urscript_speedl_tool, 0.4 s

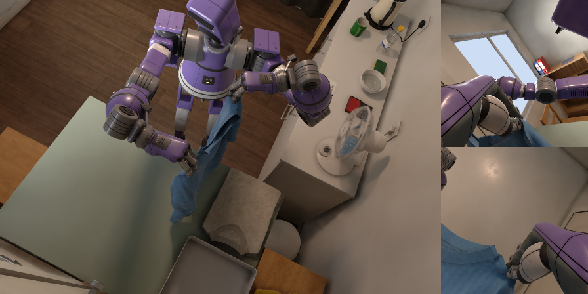R 77 916 340, 60 75 -29, 67 -67 -32, 0, tips 14 39 125, 22 48 125, 6 49 127, -12 47 122. L 194 914 580, -50 87 -5, 86 50 9, 0, tips 16 -40 125, 21 -51 126, 5 -51 126, -13 -47 122. Base. Camera 2426, 15 91 40, 99 -16 0

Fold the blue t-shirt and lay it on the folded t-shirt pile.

speedl(in_tool([0.000, 0.000, 0.000, 0.00, 0.00, 0.00]), a=5) # right
rq_move(255) # right
set_thumb([0.000, 0.000, 0.000]) # right
set_index([0.000, 0.000, 0.000]) # right
set_middle([0.000, 0.000, 0.000]) # right
set_ring([0.000, 0.000, 0.000]) # right
speedl(in_tool([0.000, 0.000, 0.000, 0.00, 0.00, 0.00]), a=5) # left
rq_move(254) # left
set_thumb([0.000, 0.000, 0.000]) # left
set_index([0.000, 0.000, 0.000]) # left
set_middle([0.000, 0.000, 0.000]) # left
set_ring([0.000, 0.000, 0.000]) # left
set_base([0.000, 0.000, 0.000])
